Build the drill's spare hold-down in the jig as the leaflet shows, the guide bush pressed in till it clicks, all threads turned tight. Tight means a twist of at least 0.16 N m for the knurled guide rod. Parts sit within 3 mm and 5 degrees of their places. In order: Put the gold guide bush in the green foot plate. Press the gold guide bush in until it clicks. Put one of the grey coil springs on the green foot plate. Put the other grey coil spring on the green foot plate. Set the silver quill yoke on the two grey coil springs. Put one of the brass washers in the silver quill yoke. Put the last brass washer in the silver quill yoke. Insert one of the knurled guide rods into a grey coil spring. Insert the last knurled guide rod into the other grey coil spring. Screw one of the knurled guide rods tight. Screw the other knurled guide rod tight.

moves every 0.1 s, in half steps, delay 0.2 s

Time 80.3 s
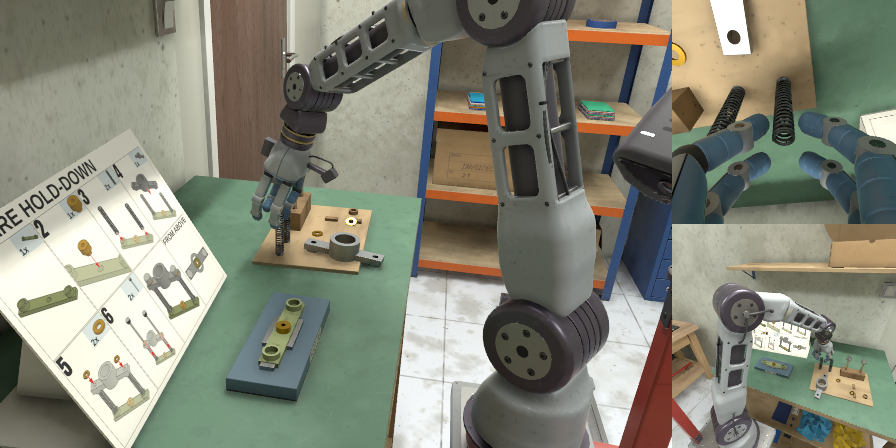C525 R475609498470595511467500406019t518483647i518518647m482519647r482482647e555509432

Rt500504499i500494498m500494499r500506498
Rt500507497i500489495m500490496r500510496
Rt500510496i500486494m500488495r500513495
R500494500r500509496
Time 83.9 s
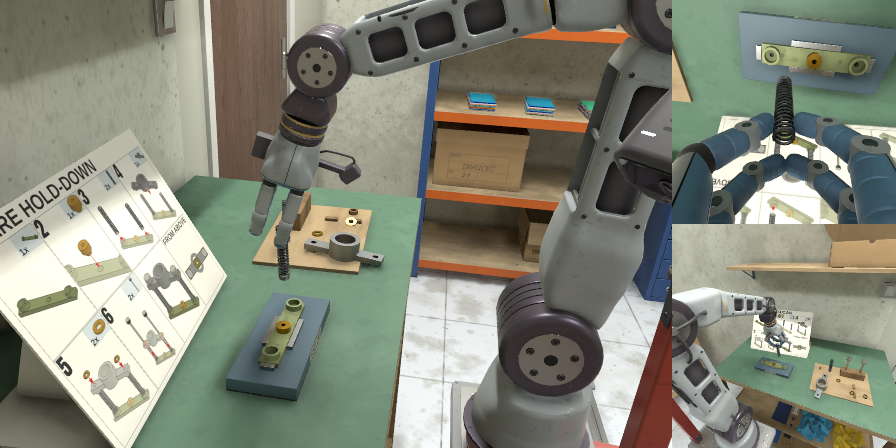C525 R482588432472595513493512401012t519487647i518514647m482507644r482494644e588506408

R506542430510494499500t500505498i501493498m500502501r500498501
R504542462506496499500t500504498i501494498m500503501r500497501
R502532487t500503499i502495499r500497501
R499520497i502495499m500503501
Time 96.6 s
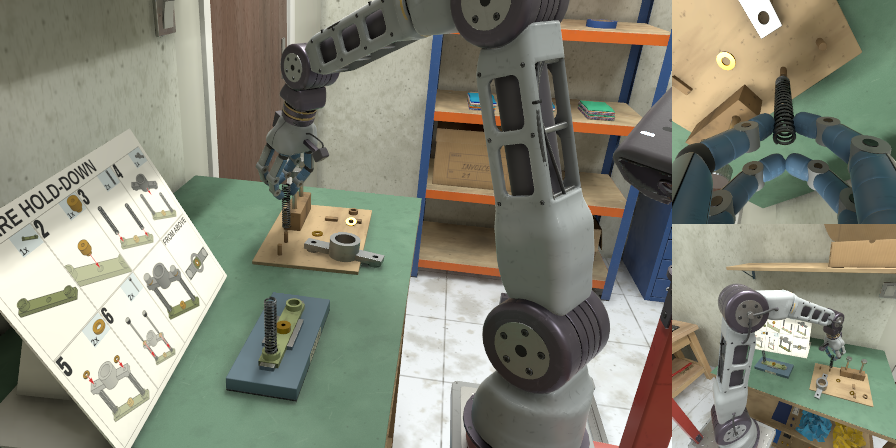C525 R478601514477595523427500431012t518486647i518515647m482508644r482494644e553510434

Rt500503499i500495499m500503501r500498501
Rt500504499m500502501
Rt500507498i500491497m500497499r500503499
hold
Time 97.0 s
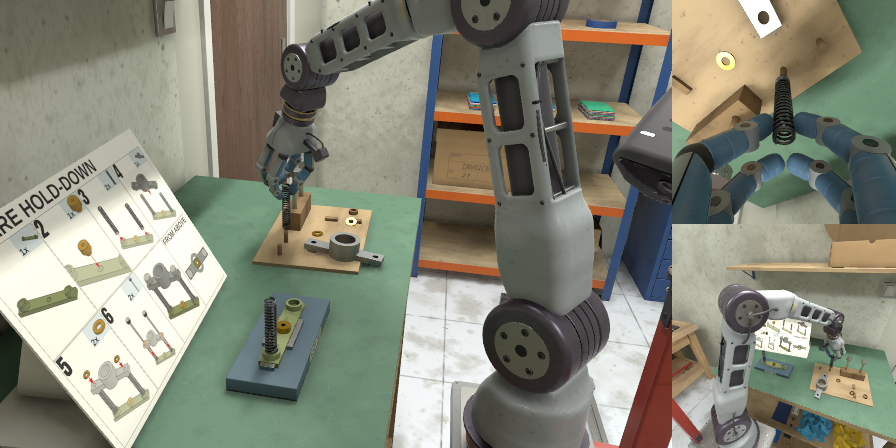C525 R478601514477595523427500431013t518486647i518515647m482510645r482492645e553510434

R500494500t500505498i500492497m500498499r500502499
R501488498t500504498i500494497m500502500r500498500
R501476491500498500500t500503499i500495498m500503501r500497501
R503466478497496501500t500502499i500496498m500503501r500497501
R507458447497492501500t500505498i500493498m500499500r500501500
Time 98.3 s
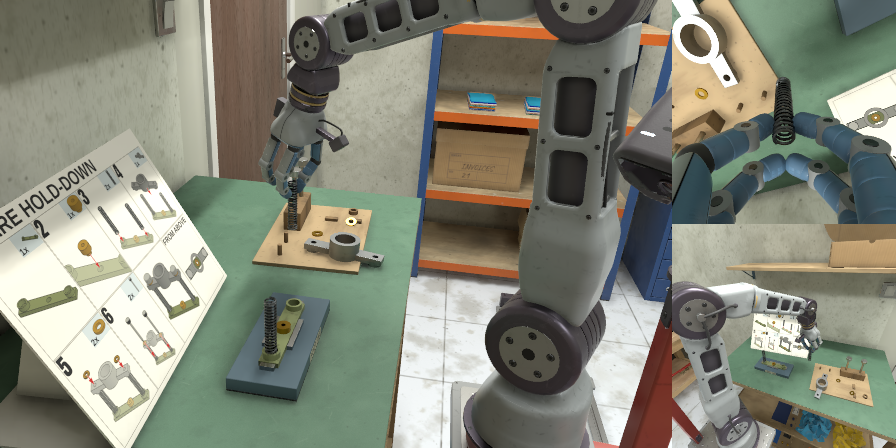C525 R483587479476595519442501419012t518486647i518514646m482508644r482494644e572505413

R518518380472476510500t500504498i500494498m500501500r500499500
R517530396472478510500m500502500r500498500
R513542417476482508500t500505498i500493497m500499500r500501500
R507544450485490504500t500508497i500489496m500495499r500504498
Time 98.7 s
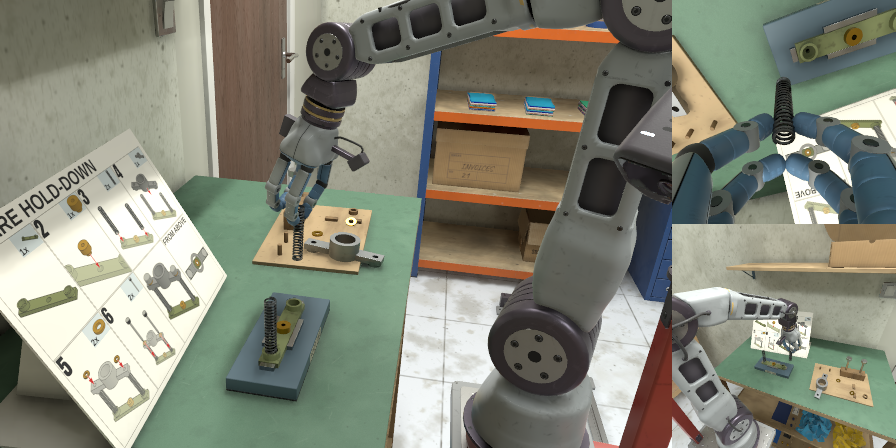C525 R487589454470595505456491411013t518486647i518514646m482509644r482494644e585506405

R504538476492494502500t500510497i500487495m500493498r500506498
R500528493t500510496i500487495r500506497
R500518500t500509497r500505498
Rt500507497i500489496m500498499r500503499
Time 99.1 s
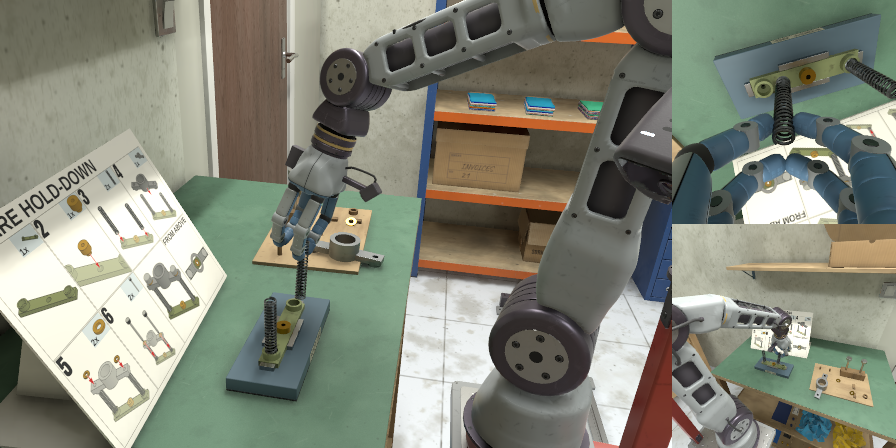C525 R489597442467594492464479409012t518486646i518514646m482507644r482494644e588506404

Rt500506498i500491497m500499500r500501500
Rt500505498i500492497m500501500r500499500
Rt500504499i500493498
Ri500494498m500502500r500498500
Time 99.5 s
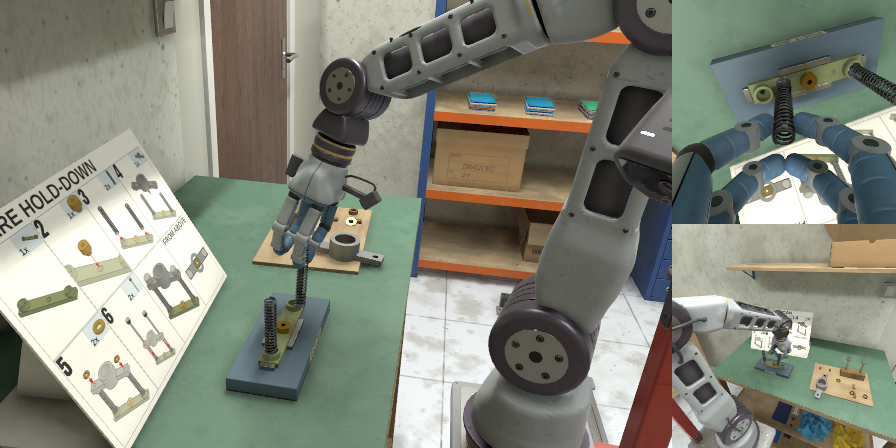C525 R489599442467594491465479409012t518486647i518514646m482508644r482494644e587506405

Rr500499501
Rm500502501
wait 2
R497502505t500503498i500496498m500501500r500499500
R494504513t500503499i500496499
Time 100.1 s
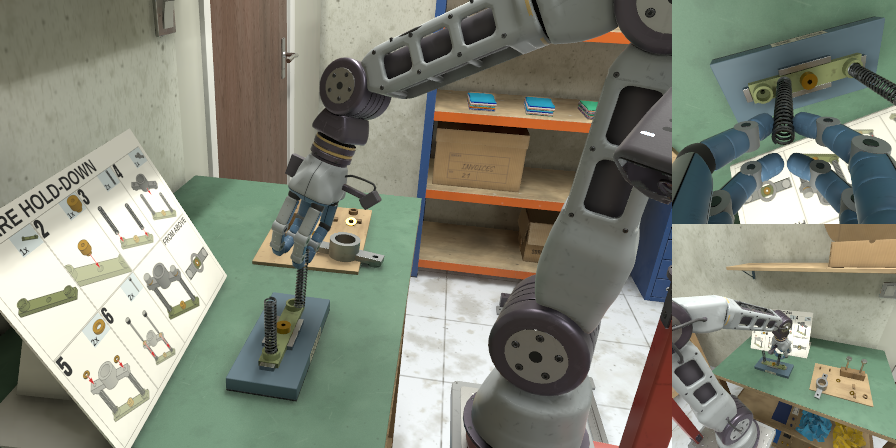C525 R489599442467594491465479409013t518486647i518515646m482510645r482492645e587506405

R489508524i500497499m500502501r500498501
R488508528t500505498i500493498m500498499r500502499
R489508527t500507497i500490496m500495498r500505498
R492506519i500491497m500496498r500504498
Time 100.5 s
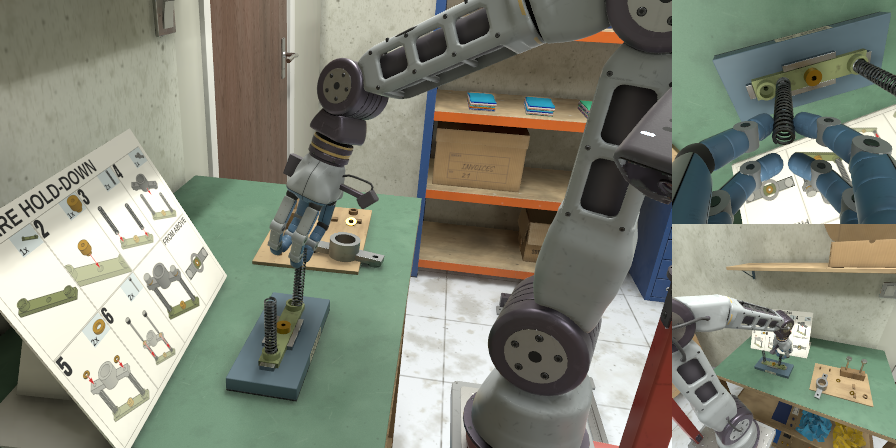C525 R488600444467594491465479409014t518486647i518515647m482511645r482491645e584506406

R495506511t500506498
R498504506i500490497m500498500
R501504503
R501504503
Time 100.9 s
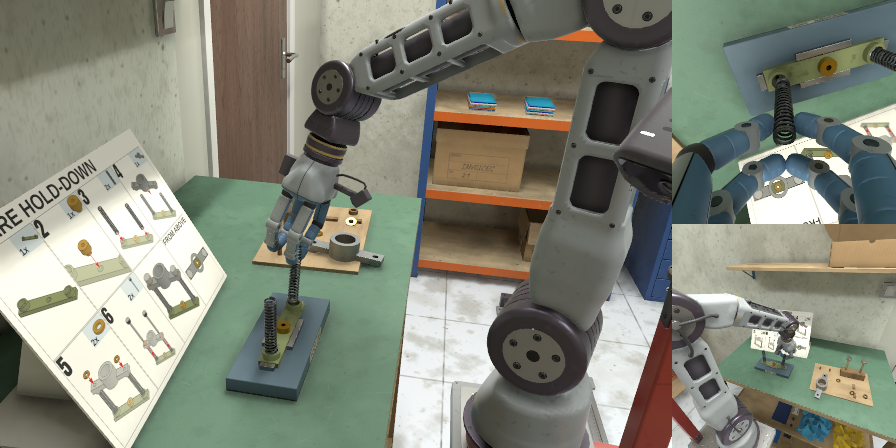C525 R486602448467594491465479409012t518486646i518515646m482508644r482494644e580505408

R501502503i500492497m500499500
R501502506t500505498i500493497m500501500r500499500
R501502506t500504499i500495498m500502501r500498501
R501502506t500503499m500503501r500498501
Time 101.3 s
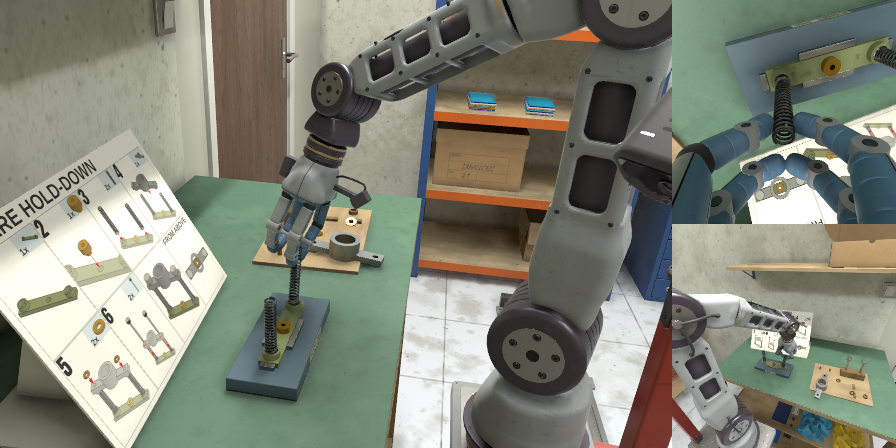C525 R486602449467594491465479409012t518486647i518514647m482508644r482494644e580505408

R502502501503500499500
R499502497508500498500i500495499
R497502486517500497500i500496499r500499501
R496500478525500495500
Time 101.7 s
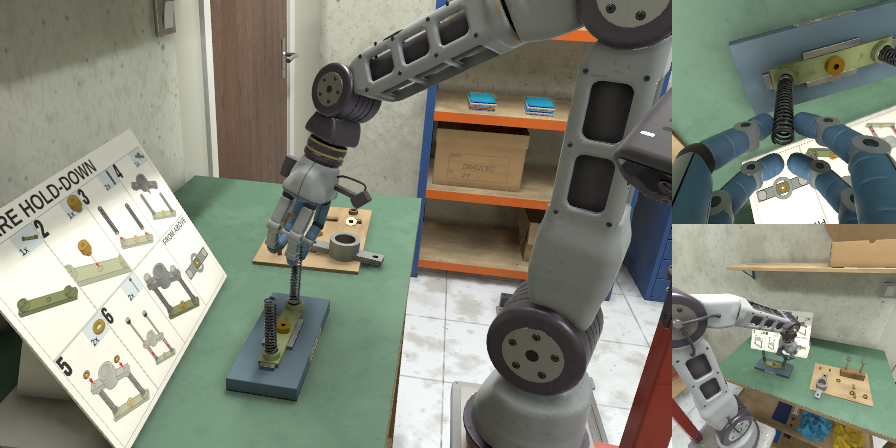C525 R486603450467594491465479409013t518486647i518515647m482510645r482492645e579505408

R495502472528500495500
R495502475527500496500m500501500r500499500
R496504485517500497500
R499500494t500503499i500497499m500502500r500499500
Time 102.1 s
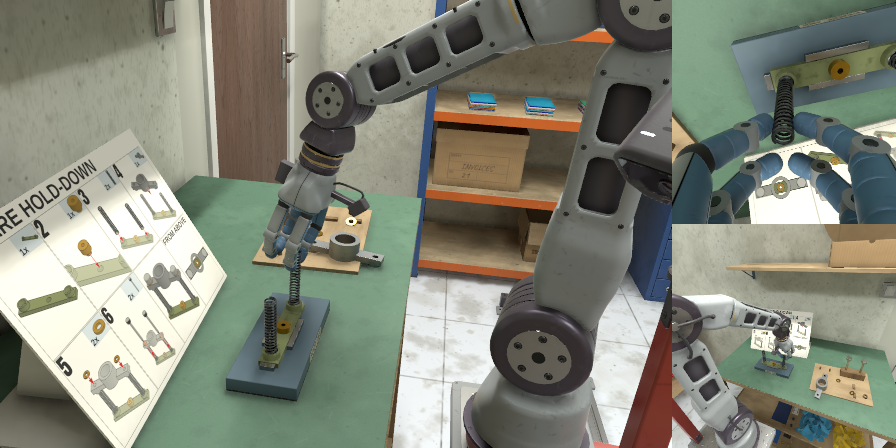C525 R486603446470595505464494407013t518486647i518515647m482511645r482491646e583506407

Ri500496499m500501500
Rt500504499i500495498m500499500r500501500
Rt500505498i500493497m500497499r500503499
hold
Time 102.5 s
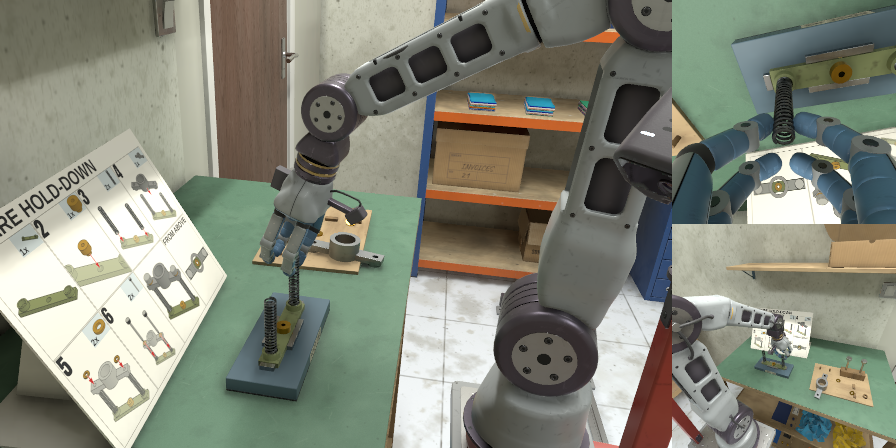C525 R485603445471595513464501407013t518486647i518515647m482512645r482490646e585506408

Ri500494498r500501499
Rt500504499m500500501
hold
Rt500502499i500497499m500501500
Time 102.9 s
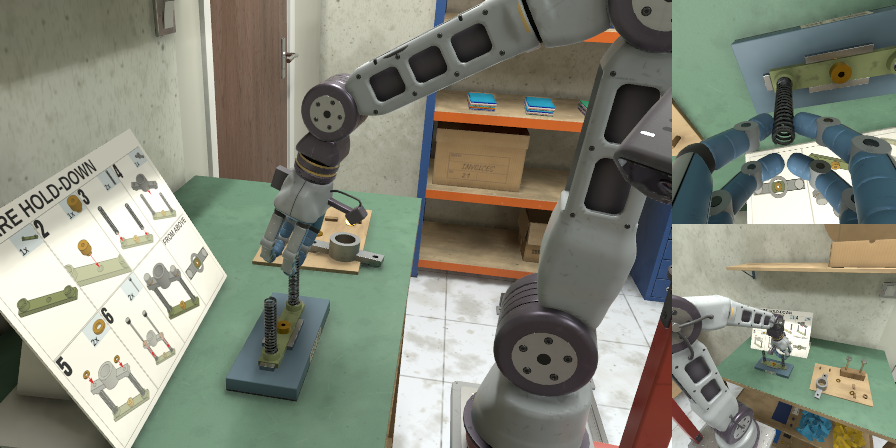C525 R485604445471595512464501407013t518486647i518515646m482510645r482493645e584506407

Rt500500499i500499500m500500499
Ri500501500
Rt500499500m500501500r500499500
Ri500501499m500502500r500498500
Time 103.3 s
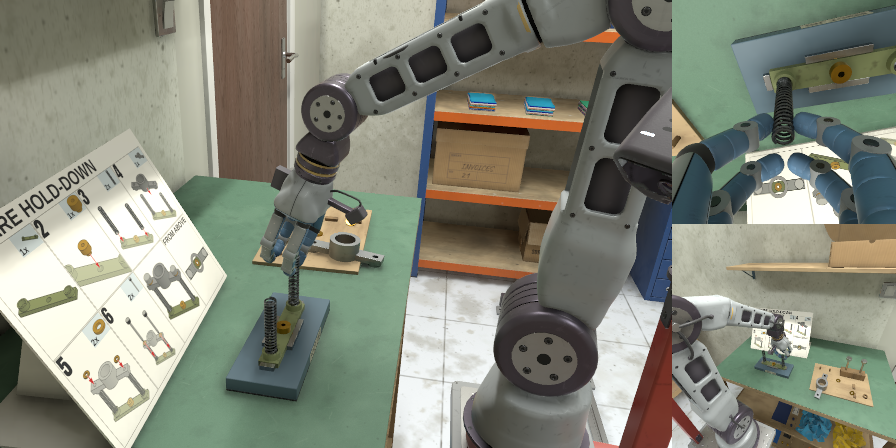C525 R485604445471595512464501407014t518485647i518515647m482510645r482492645e584506407

Rt500498500i500501499
Rt500495500i500505500m500505501r500494501
Rt500493499i500508500m500510501r500488501
Rt500493500m500510502r500487502
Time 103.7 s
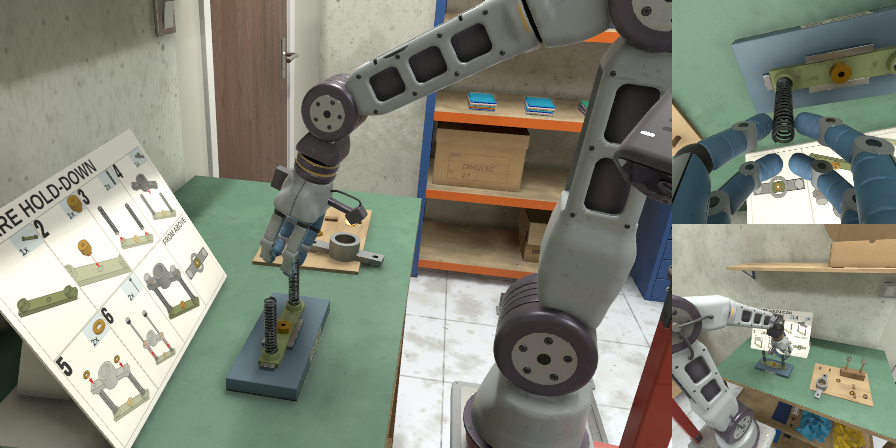C525 R485604445471595512464501407016t518484647i518516646m482511645r482491645e584506407

Rt500496500i500504500m500508501
hold
Rm500503500
R501496498r500499500
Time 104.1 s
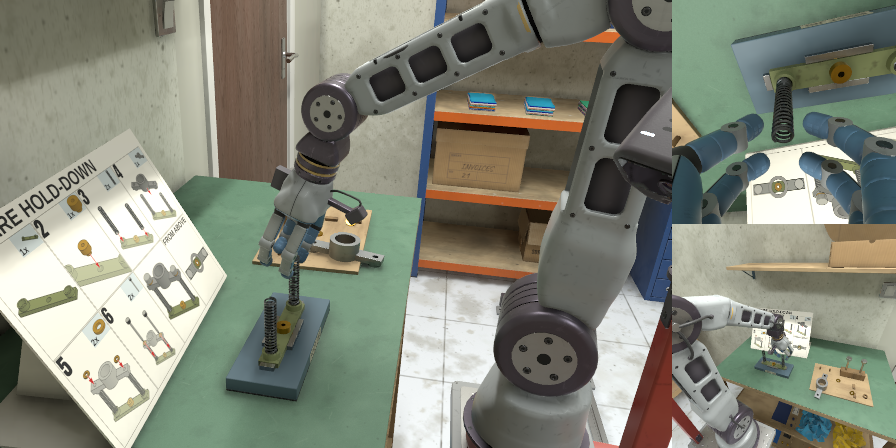C525 R485603445471595512464501407031t518476647i518524646m482522646r482478647e585506407

R504490498r500499500
R507478497
R509464497
R511462495
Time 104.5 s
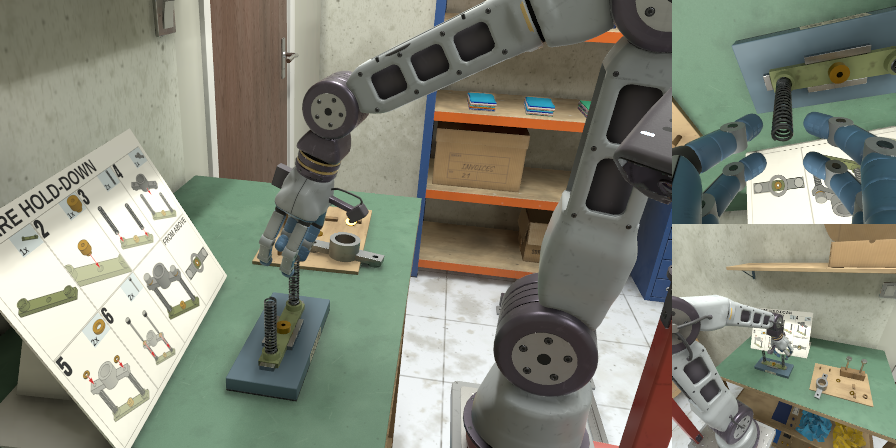C525 R486602444471595512464501407032t518476647i518524646m482524646r482477647e585506407

R508470496
R504484498
hold
hold
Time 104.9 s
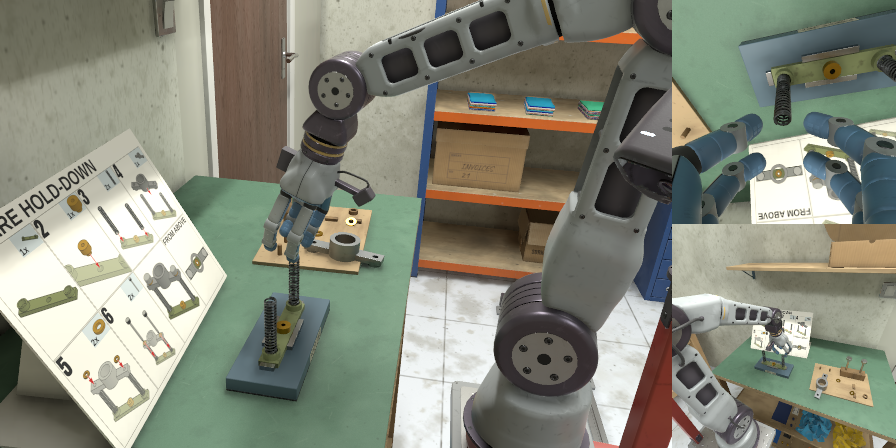C525 R488596444471595512464501407032t518476647i518524646m482524646r482476647e590506406

R500500500
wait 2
R504496508500502500500t500497500i500504500m500503500r500496500
R509490518500506500500t500493500i500507500m500507500r500493500
R519482539498514499500t500490500i500510500m500510500r500490500
R528480559497524498500t500489500i500511500m500511500r500489500
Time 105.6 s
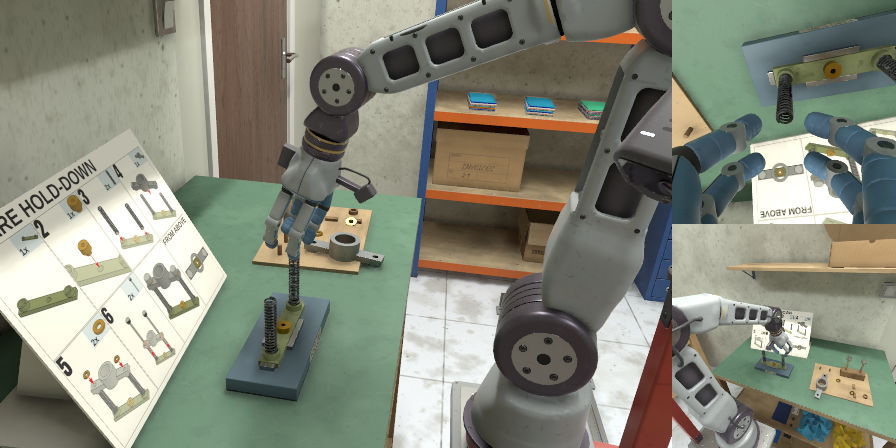C525 R488595445471595513463501407035t518474647i518525646m482525646r482475647e590506405

R539482582494536498500t500490500i500510500m500510500r500490500
R546488596494546498500m500507500
R552500605493556500500i500504500
R553512608494560501500
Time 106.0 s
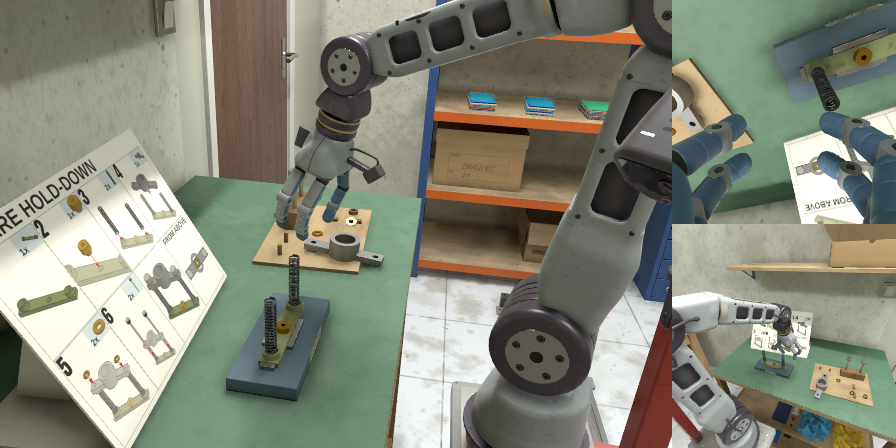C525 R495591458474596514446498416060t518462647i518537646m482537647r482463647e590506403

R553526608494560501500
R551538604496558499500
R542554596495554497500
R532562582493546496500
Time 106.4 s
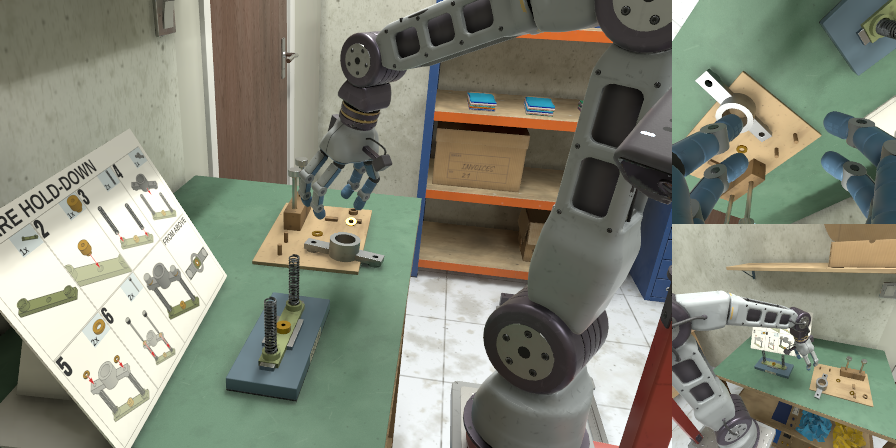C525 R505594479480596518418494443064t518460647i518540646m482540646r482461647e583506404

R519562558495534497500
R508550534498522499500
R500534514501510498500
R498520506
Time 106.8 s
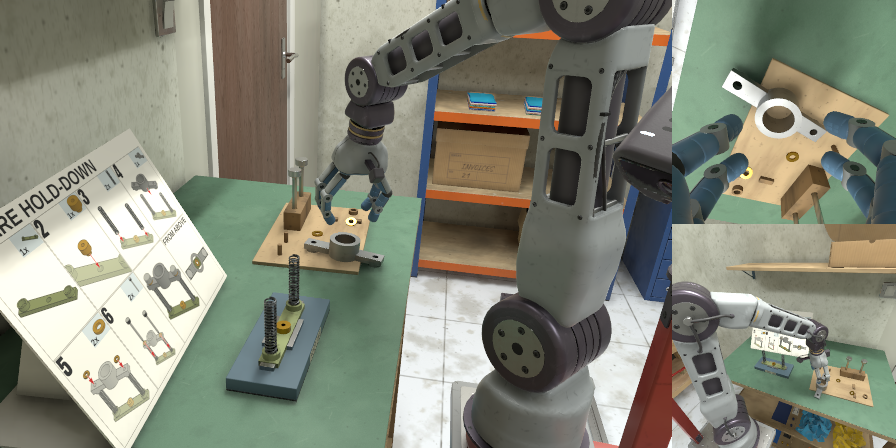C525 R511606494487597519405494469064t518460647i518540646m482540646r482461647e573505414

hold
R500504500500500500500
hold
hold
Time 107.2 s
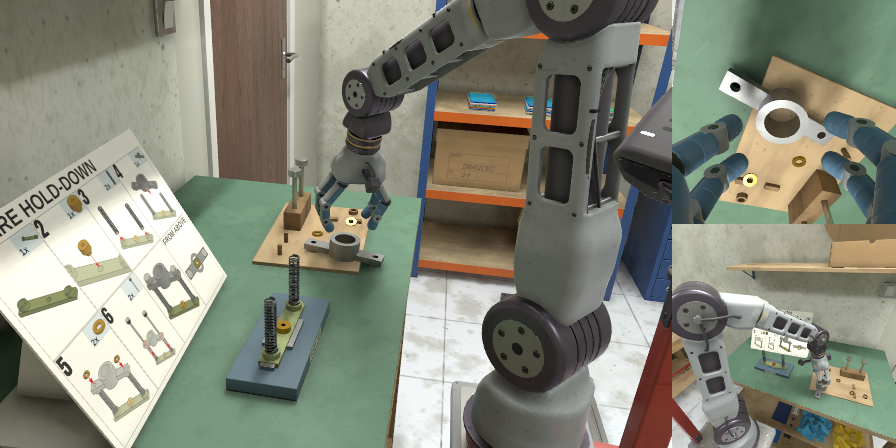C525 R511609495489597519404494472064t518460647i518540646m482540646r482461647e570505417

hold
R500506500
R501514503
R501526506502500501500
R500536507
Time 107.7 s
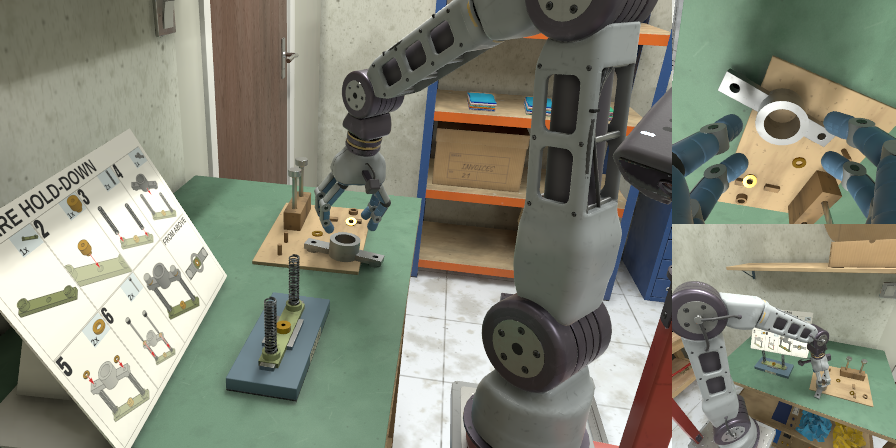C525 R511610495488597519404494472064t518460647i518540646m482540646r482461647e570506417

R497540508
R497538508
R498532506
R497526505
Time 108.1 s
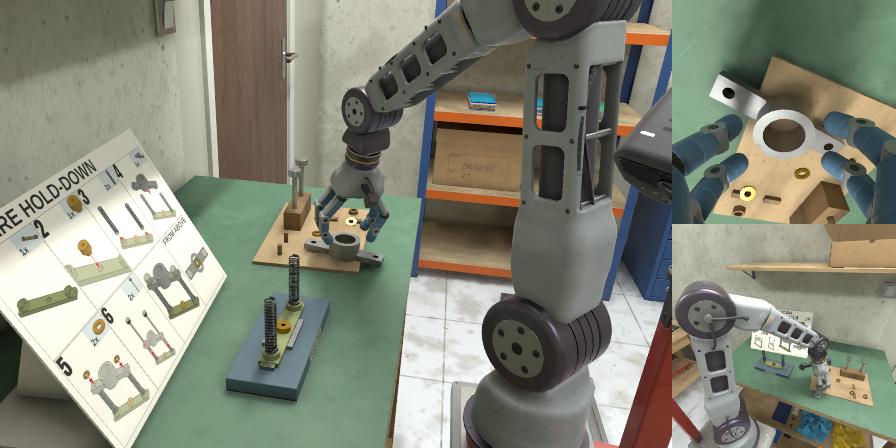C525 R511617497488597520404494472064t518460647i518540646m482540646r482461647e568506421

R497520505
R498512503
hold
hold
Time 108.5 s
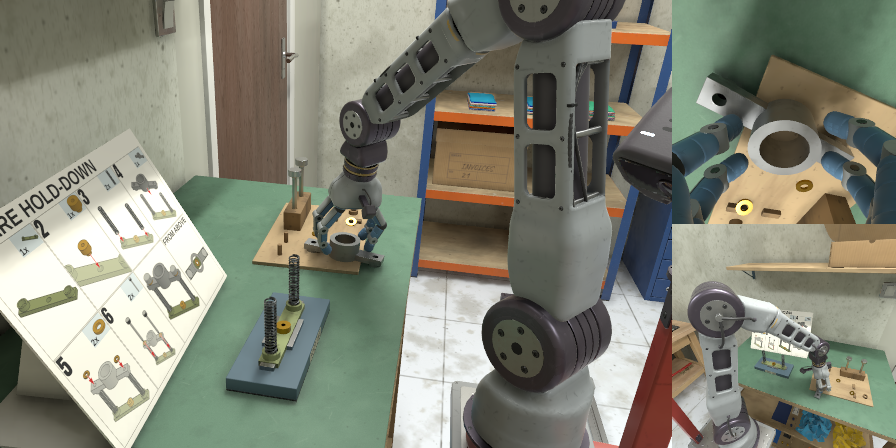C525 R510622498488597520404494472064t518460647i518540646m482540646r482461647e565507424

Rt500504500i500497500m500497500r500504500
Rt500507500i500493500m500493500r500507500
Rt500510500i500490500m500490500r500510500
R500502500502500501500t500505500i500495500m500495500r500505500
Rt500505500i500495500m500495500r500505500
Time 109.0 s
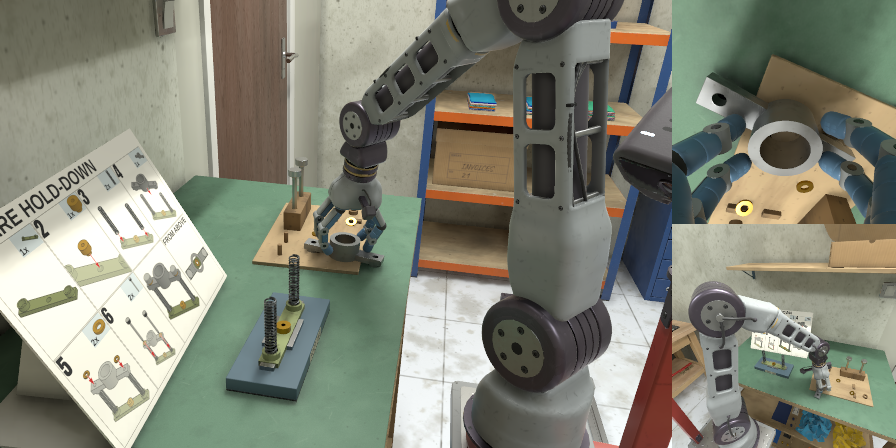C525 R510622498488597520404494472056t518464647i518536646m482536647r482465647e565507425

Rt500503499m500496499r500504499
Rt500509498i500488498m500488498r500512497
Rt500513497i500481495m500481495r500518495
R500498500t500513497i500480495m500480495r500519495
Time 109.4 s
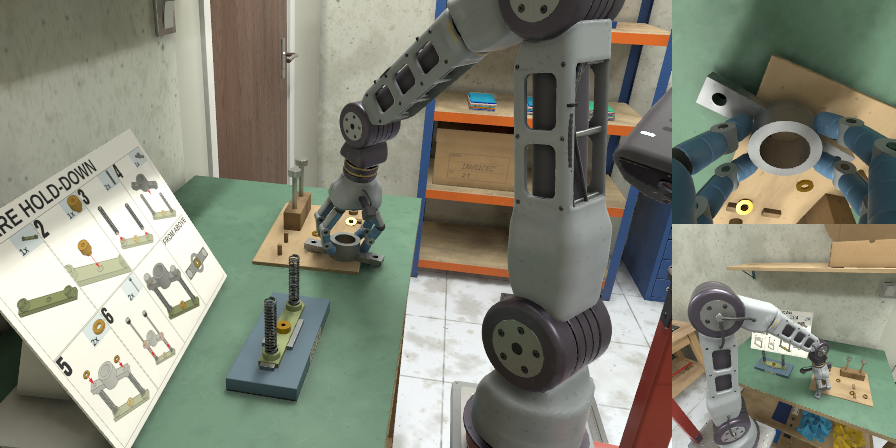C525 R510622498488597521404494472046t518469646i518531647m482531646r482471647e565507424

R500490500i500482495m500482495
R500476500t500511497i500483495
R500460500t500510498i500485496m500485496r500516496
R500458500t500509498i500486496m500486496r500514496
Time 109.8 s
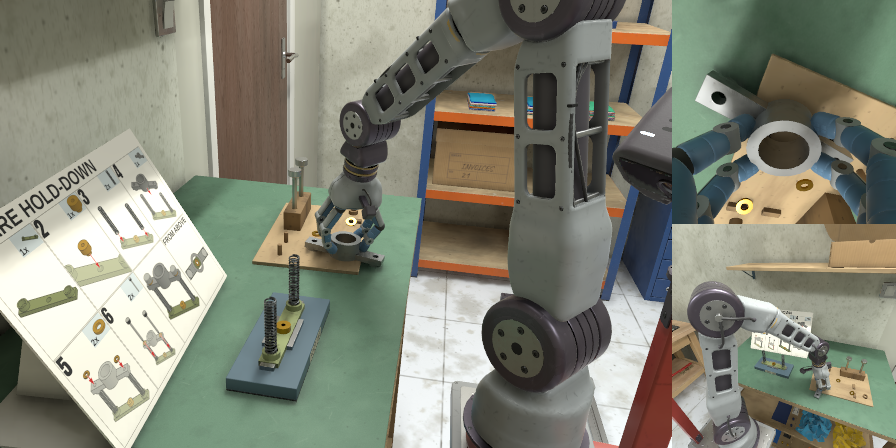C525 R510621498488597521404494472042t518471646i518529646m482528646r482472646e565507424

R499466502i500487497m500487497
R500480500t500508498i500488497m500488497r500513497
R500490500
Rm500489497r500512497
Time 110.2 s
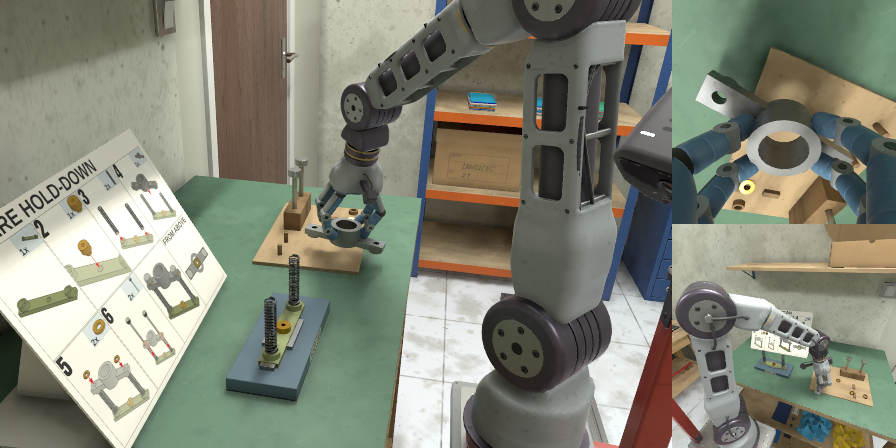C525 R510614498488597521404494472042t519471646i518529646m482528646r482472646e568506421

Ri500489497
Rt500507498
hold
Ri500488497
Rt499508498i500487497m500488497r500513496
Rt499509498m500487497r500514496
R500498500i500486497r500515496
R500494500
R498486499500498500500
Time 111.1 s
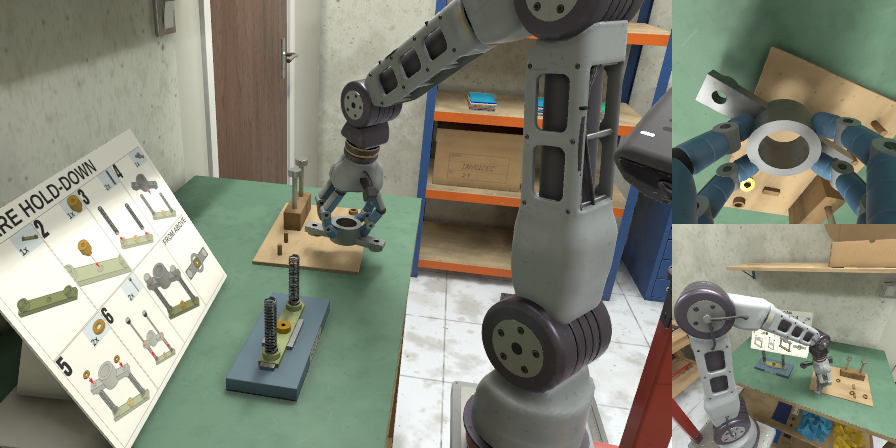C525 R510614498488597521404494472042t518471646i518529646m482528646r482472646e568506420

R497474493500492500500
R492460483498484499500i501487497r501513497
R484444460500468500500
R473434436502452501500
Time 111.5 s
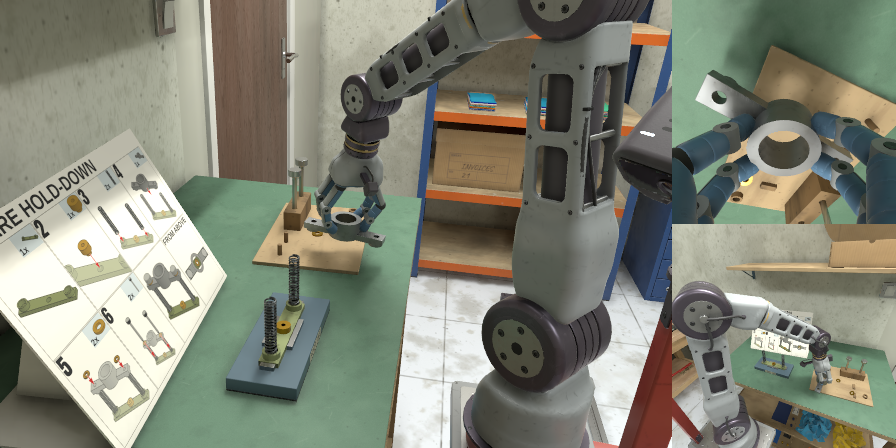C525 R510610497487597520405494469042t518471646i518529646m482529646r482472646e569506419

R465434416507440500500
R460442408514434497500
R460450406515428496500t500508498i501488497m501488497r501513497
R460454406512426493500
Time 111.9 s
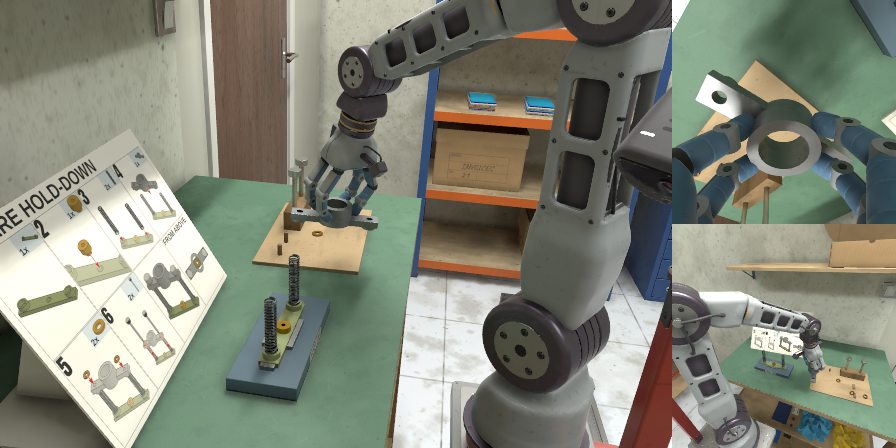C525 R503597481480596519425498434042t518471646i518529646m482529646r482472646e579505407

R458458404510426492500
R458462404509426494500
R457466406503426492500
R455470405495426487500
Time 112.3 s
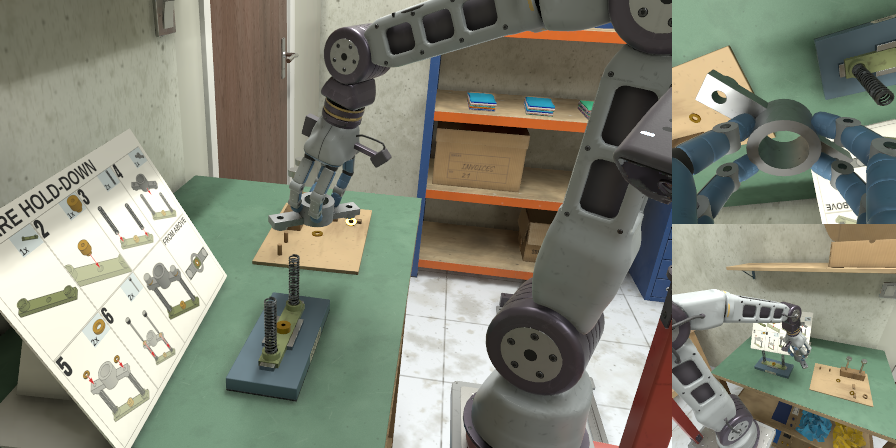C525 R495588462476596516467508406042t519471646i518529646m482529646r482472646e587506403

R453476406484428477500
R453484406477432470500
R453500408476440467500
R458512416480450472500
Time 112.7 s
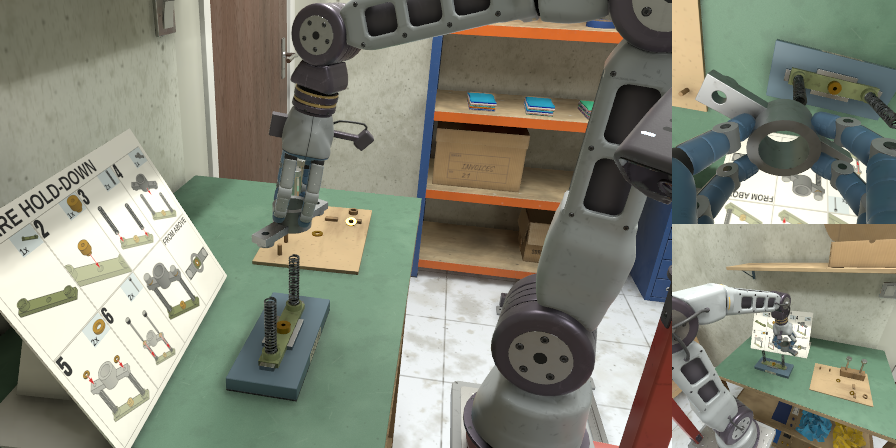C525 R487583445483599501511503401042t519471646i518529646m482529646r482472646e585506406

R470526441488466482500
R486532471494480491500
R497530491
R498518499498498499500
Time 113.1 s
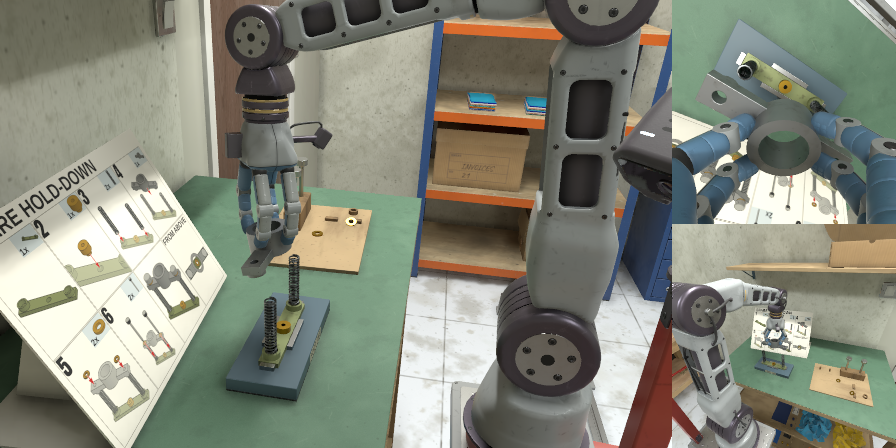C525 R481586430501599489540489409042t519471646i518529646m482529646r482472646e570505412

R500508500
hold
Ri501487497m501488497r501513497
Ri501487497m501488497r501513497
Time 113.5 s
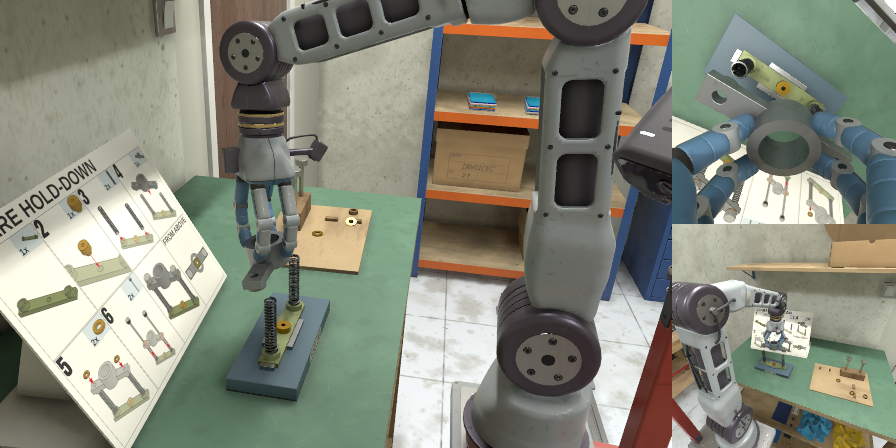C525 R480590429503599488542488410042t519471646i518529646m482529646r482472646e567506413

Ri501488497m501488497r501513497
Ri501488497m501488497r501513497
Ri501488497m501488497r501513497
Ri501487497m501488497r501513497
Ri501487497m501488497r501513497
R503500499t499508498i501488497m501488497r501513497
R506504499i501488497m501488497r501513497
R508508498i502488497m502488497r502513497
R508510498i502487497m502488497r502513497
R511510498i502487497m502488497r502513497
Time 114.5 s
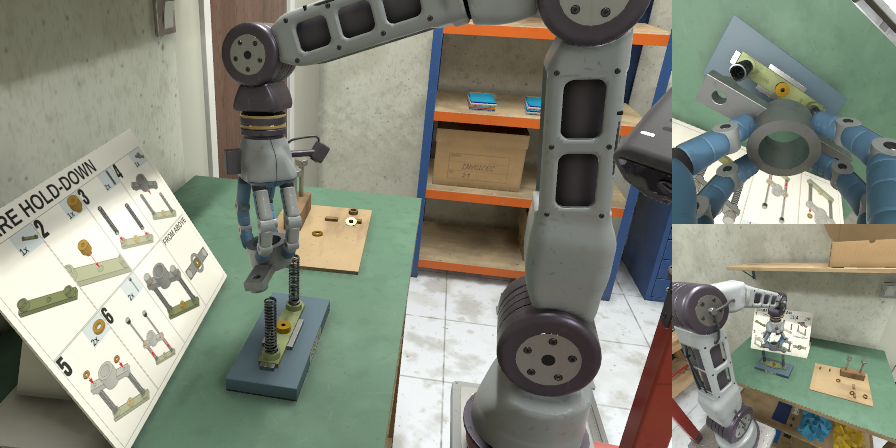C525 R481591429503599488542488410042t518471646i518529646m482529646r482472646e568505413

R509510497i502487497m502487497r502513497
R511508498i502487497m502487497r502513497
R509504497i502487497m502488497r502513497
R511500498i502487497m502488497r502513497
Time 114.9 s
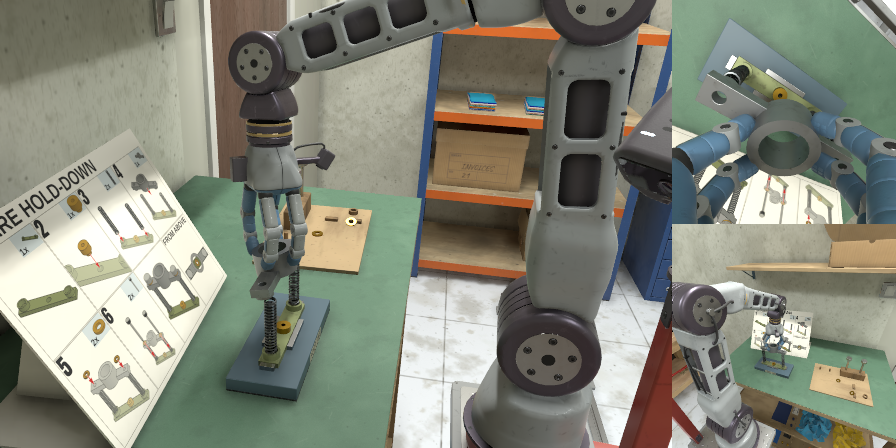C525 R483593429502599488542488410042t518471646i518529646m482529646r482472646e569505413

R511500498i502487497m502488497r502513497
R511500498501500506500i502487497m502488497r502513497
R511502498503500514500i502487497m502488497r502513497
R510502499504500519500i502487497m502488497r502513497
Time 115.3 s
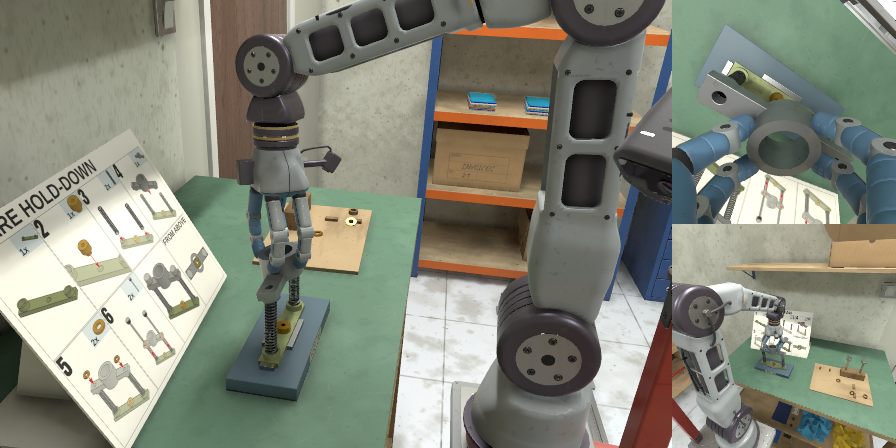C525 R485594428502599488542488410042t518471646i518529646m482529646r482472646e571505412

R507504500505500521500i502487497m502488497r502513497
R504504498504500519500i502487497m502488497r502513497
R504502498503500517500i502487497m502488497r502513497
R503500499502500511500i502487497m502488497r502513497
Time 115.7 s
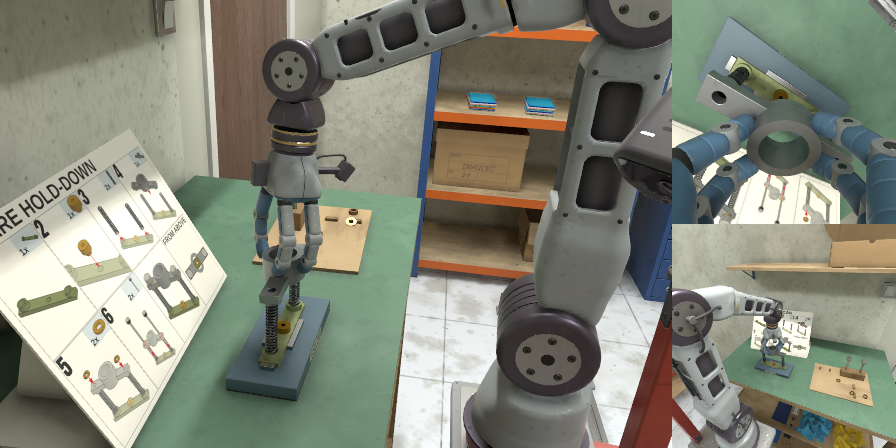C525 R486594428490599491543496410042t518471646i518529646m482529646r482472646e579505410

Ri502487497m502488497r502513497
Ri502487497m502488497r502513497
Ri502487497m502488497r502513497
Ri502487497m502488497r502513497
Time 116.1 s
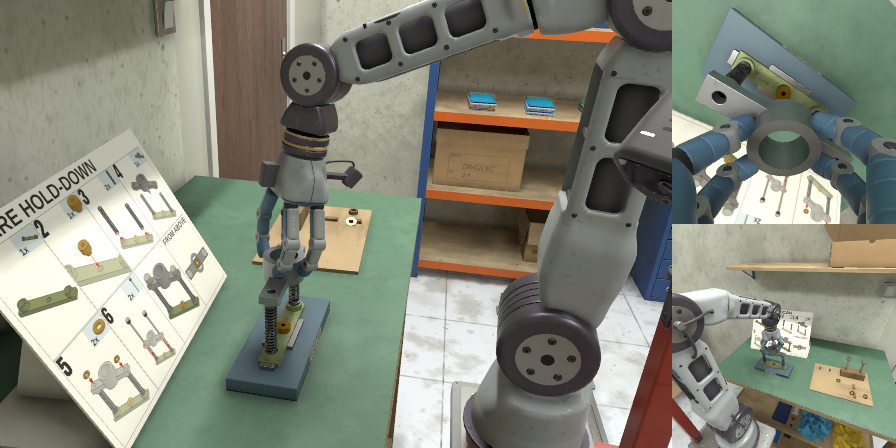C525 R487595428483598492543500410042t518471646i518529646m482529646r482472646e584506408

R500500500i502487497m502488497r502513497
Ri502487497m502488497r502513497
Ri502487497m502488497r502513497
Ri502487497m502488497r502513497
Rt500506499i501490498m501491498r501510498
Rt500502499i500497499m500497499r500503499
Rt500499500i500501500m500501500r500499500
R500500500
Rt500499500i500501500m500501500
Rt500499500m500501500r500499500
Rt500497500i500503500m500503500r500497500
Rt500493500i500507500m500507500r500491500
Rt500493500i500509500m500508500r500490500
Ri500506500r500493500
Rr500497500
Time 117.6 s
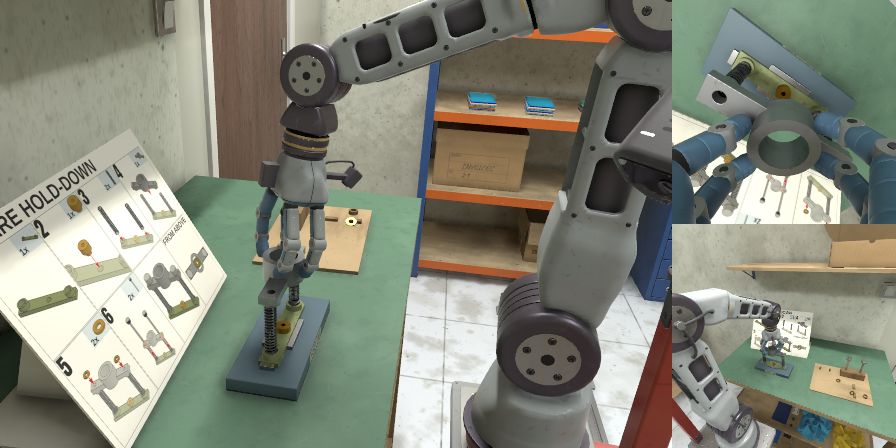C525 R487595428483598492543500410052t518466646i518533646m482533646r482467646e584506408

hold
R500498500
R500492500
R500482500
R500466500
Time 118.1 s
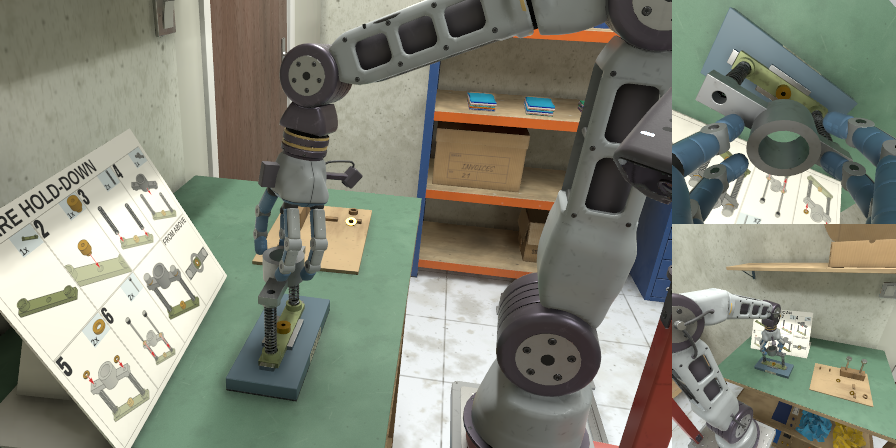C525 R487595428483598492543500410062t518461646i518539646m482539646r482461646e584506408

R500454500
R500458500
R500472500
R499486502
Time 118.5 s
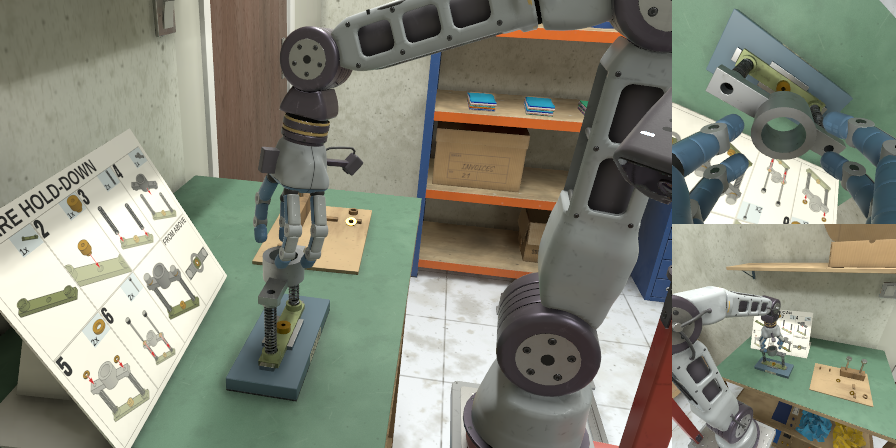C525 R487589428483598492543500410062t518461646i518539646m482539646r482461646e586506408

R500494500
hold
hold
hold
